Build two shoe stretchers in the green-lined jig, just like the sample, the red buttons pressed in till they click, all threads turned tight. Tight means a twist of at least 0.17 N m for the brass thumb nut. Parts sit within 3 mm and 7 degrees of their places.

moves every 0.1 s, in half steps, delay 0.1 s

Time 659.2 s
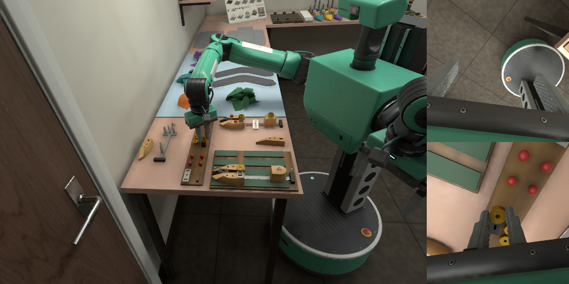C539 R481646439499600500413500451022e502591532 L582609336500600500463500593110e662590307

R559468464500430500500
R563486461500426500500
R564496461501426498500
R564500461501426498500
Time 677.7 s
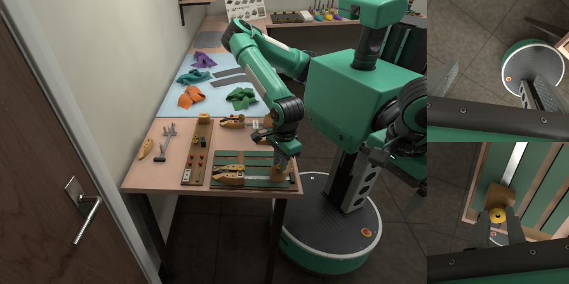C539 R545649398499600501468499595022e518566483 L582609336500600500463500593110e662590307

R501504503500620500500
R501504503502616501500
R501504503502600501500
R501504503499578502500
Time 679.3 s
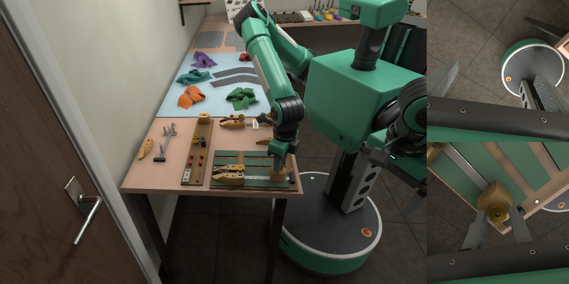C539 R544648398499600501556500583032e529554481 L582609336500600500463500593110e662590307

R501498503500386500500
R501498503500382500500
R501498503500380500500
R501500503500380500500
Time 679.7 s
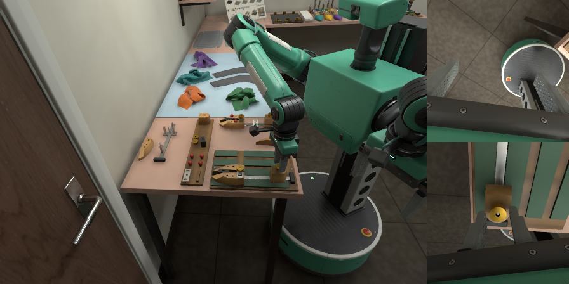C539 R545648398498600501474498596032e521563483 L582609336500600500463500593110e662590307

R501500503500382500500e473544500
R501498503501382498500
R501498503501382498500
R501500503500382500500e482538498
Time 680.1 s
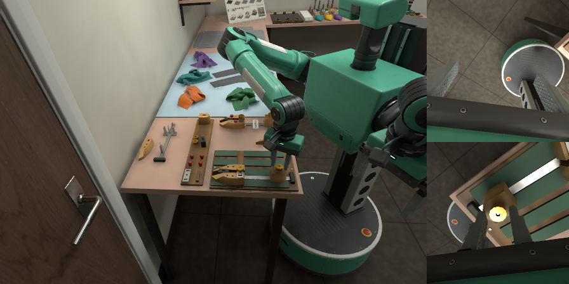C539 R545648398499600501408498540032e514573484 L582609336500600500463500593110e662590307

R501500503498380499500
R501498503500380500500
R501498503500382500500
R502498501500382500500
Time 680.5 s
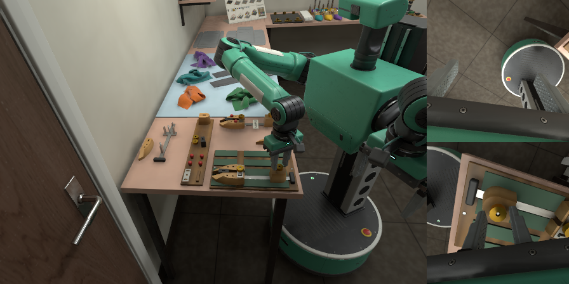C539 R545648398498600501412499453032e510581484 L582609336500600500463500593110e662590307

R502500501500382500500e491530495
R501500503500382500500
R501498503500380500500
R501498503502380501500
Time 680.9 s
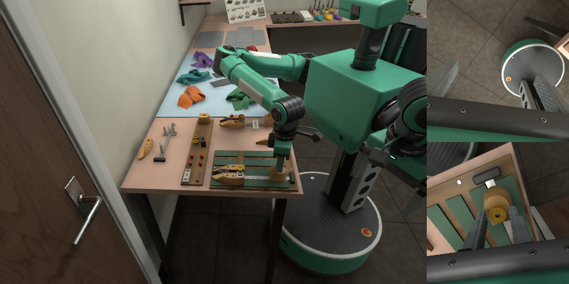C539 R545648398498600501482500402032e508588483 L582609336500600500463500593110e662590307

R501500503500380500500
R501500503500382500500e495524496
R499500502500382500500
R501502503502380501500
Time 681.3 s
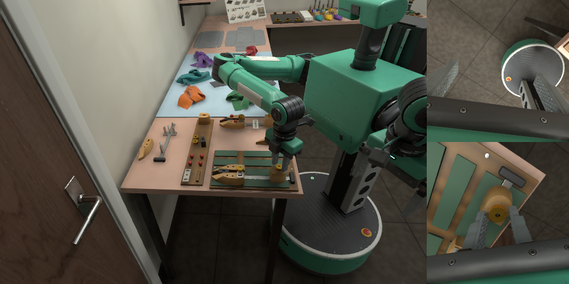C539 R545648398498600501566502425032e506594483 L582609336500600500463500593110e662590307

R501502503502390501500
R501500503500410500500
R501500503500440500468
R501500503500472500500
